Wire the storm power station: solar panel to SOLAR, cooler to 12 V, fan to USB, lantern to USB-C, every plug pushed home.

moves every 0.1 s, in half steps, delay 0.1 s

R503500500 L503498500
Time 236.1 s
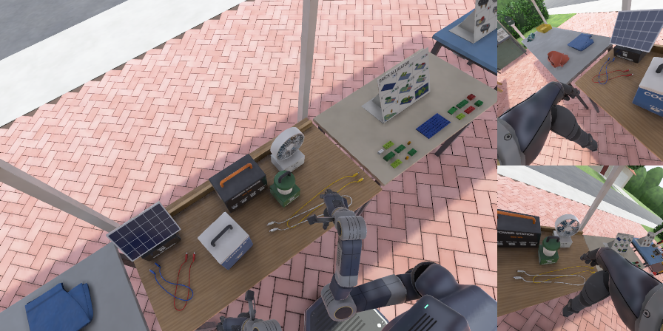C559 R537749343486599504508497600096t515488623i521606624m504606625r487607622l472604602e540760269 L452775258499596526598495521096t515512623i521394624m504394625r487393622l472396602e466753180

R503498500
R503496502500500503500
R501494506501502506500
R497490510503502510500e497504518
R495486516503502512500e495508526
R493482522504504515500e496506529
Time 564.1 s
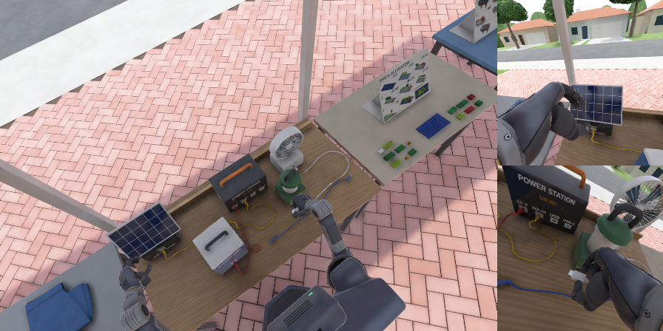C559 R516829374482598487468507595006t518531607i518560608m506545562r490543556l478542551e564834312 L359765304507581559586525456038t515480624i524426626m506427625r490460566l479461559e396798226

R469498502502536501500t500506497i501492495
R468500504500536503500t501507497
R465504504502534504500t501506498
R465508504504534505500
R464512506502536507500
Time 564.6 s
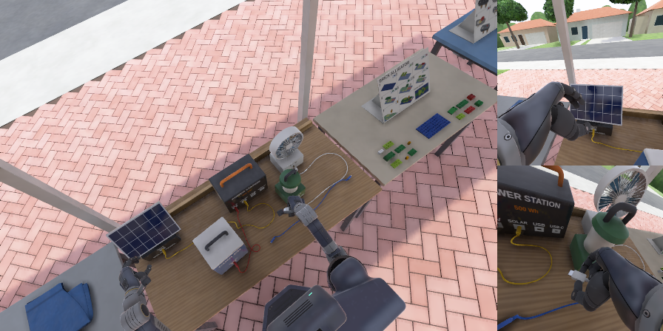C559 R506829375477597495501505600006t518531607i518560608m506545562r490543556l478542551e559834315 L359765304507581559586525456038t515480624i524426626m506427625r490460566l479461559e396798226

R462516507502536507500e483496513
R461518509502536507500
R460520510504534508500
R459520512504534508500
R461522513504536508500
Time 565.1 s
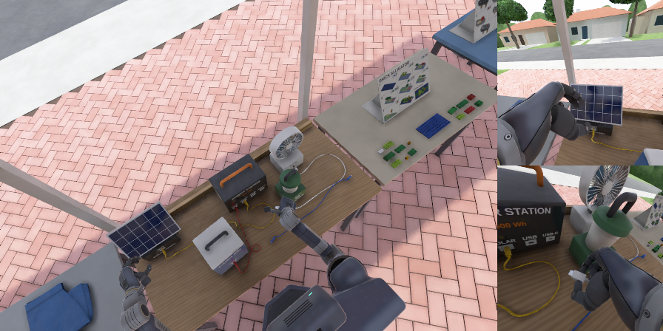C559 R495834378471595507533503594006t518531607i518560608m506545562r490543556l478542551e554834317 L359765304507581559586525456038t515480624i524426626m506427625r490460566l479461559e396798226

R464524516507536508500
R464524518507534508500
R463524520507534508500
R463524523507536508500
R465526524507536508500
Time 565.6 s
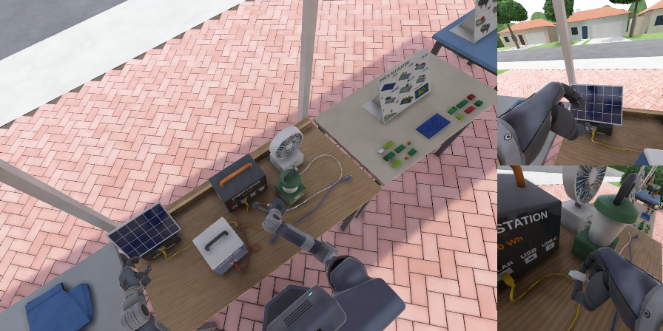C559 R484841384470593522562502578006t518531607i518560608m506545562r490543556l478542551e546832321 L359765304507581559586525456038t515480624i524426626m506427625r490460566l479461559e396798226

R465526524506534505500
R472522522506528505500
R478516516506524505500t501507497
R485512511505516504500t501506497
R491506506502510501500e485488514
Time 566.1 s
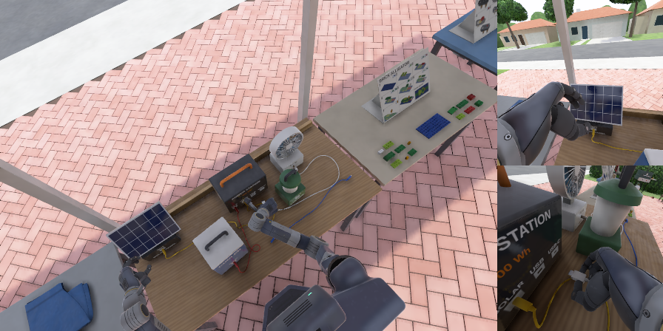C559 R476847391474590536581500558006t518532607i518560608m506545562r490543556l478542551e535828326 L359765304507581559586525456038t515480624i524426626m506427625r490460566l479461559e396798226

R498502503
Rt501505498
hold
hold
R487502508
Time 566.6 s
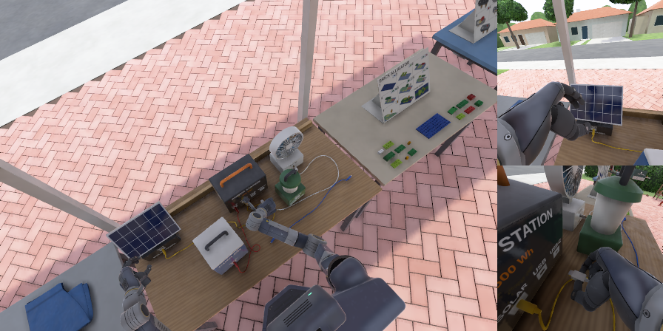C559 R475848391475590537583500556006t519532607i518560608m506545562r490543556l478542551e533826328 L359765304507580559586525456038t515480624i524426626m506427625r490460566l479461559e396798226

R471504519500498500500
R465504524500496500500
R467504525500496500500
R473502523t501506498i502491495
R481498519500498500500i502492495
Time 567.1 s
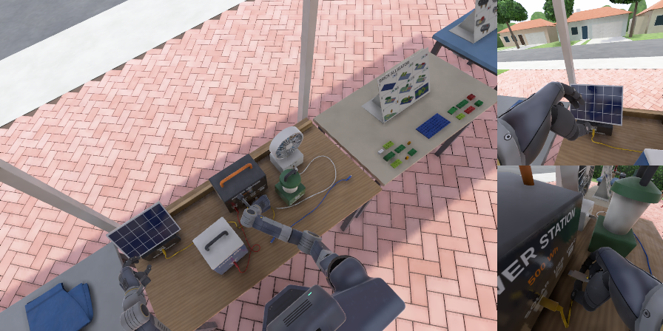C559 R467849397474590536582500558006t519532607i518560608m506545562r490543556l478542551e528822331 L359765304507581559586525456038t515480624i524426626m506427625r490460566l479461559e396798226

R492498511
hold
hold
R503498500
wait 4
R504498501
hold
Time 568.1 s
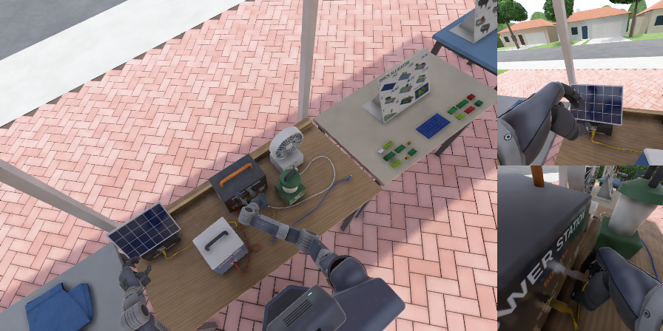C559 R465849399474590536581500558006t519532607i519560608m506545562r490543556l478542551e525820333 L359765304507580559586525456038t515480624i524426626m506427625r490460566l479461559e396798226

hold
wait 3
R499498502498502499500
R496498505497502498500
R495498506
R498500506
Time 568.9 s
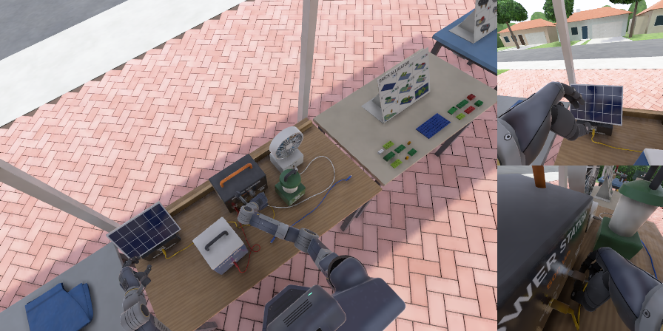C559 R464849400475590535582500558006t519532607i519560608m506545562r490543556l478542551e524819333 L359765304507580559586525456038t515480624i524426626m506427625r490460566l479461559e396798226

R498498506
R497498508t501507497i501491495m500500501
Rt502509497i502489494
Rt502510496i502488493
Rt503512495i503487492
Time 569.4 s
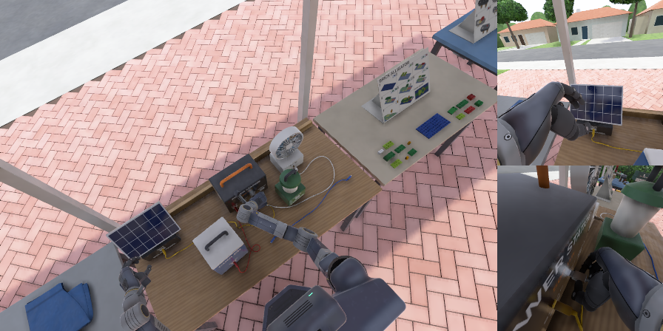C559 R464849401476591535582500557006t518532607i518560608m506545563r490543556l478542551e523818334 L359765304507580559586525456038t515480624i524426626m506427625r490460566l479461559e396798226

Rt503513494i502486491
Rt503513494i502485490
Ri497484489
Rt504513494
hold
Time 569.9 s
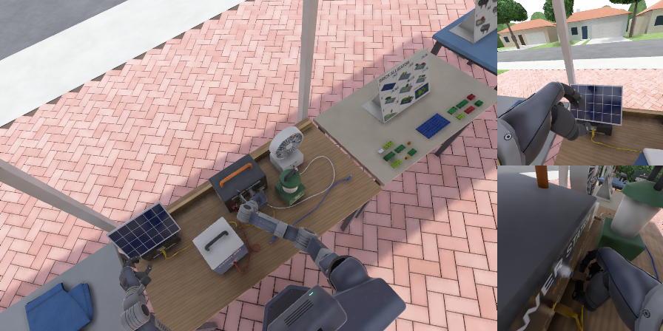C559 R464849401475591535582500557005t517532606i519560608m506545563r490543556l478542551e523818334 L359765304507581559586525456038t515480624i524426626m506427625r490460566l479461559e396798226

Ri503485491
hold
hold
hold
hold
